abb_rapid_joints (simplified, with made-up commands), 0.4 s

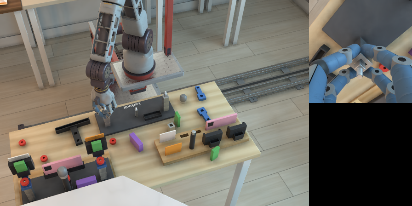R joints 40 12 127 0 42 -86, 628 -256 100, -1 1 -100, 69 72 0, 0, tips 19 -7 146, 18 8 145, -18 7 146, -18 -7 146. Torso joints 272. Base. Camera 1684 -419 1311, -63 23 -74, 35 94 0
MoveAbsJ [39.6,12.3,126.6,0.3,41.9,-86.0], v10, fine, tool0;
g_MoveTo 0.0;
Set_thumb [18.7,-6.9,145.8];
Set_index [18.4,7.9,145.3];
Set_middle [-18.4,6.7,145.7];
Set_ring [-18.4,-7.2,145.9];
Set_torso [272.4];
Set_base [0.0,0.0,0.0];

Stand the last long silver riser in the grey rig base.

MoveAbsJ [39.6,12.9,126.7,0.4,41.0,-86.1], v10, fine, tool0;
g_MoveTo 0.7;
Set_thumb [18.8,-7.8,145.8];
Set_index [18.4,9.0,145.3];
Set_middle [-18.4,7.7,145.7];
Set_ring [-18.4,-8.4,146.0];
Set_base [0.0,0.1,0.0];
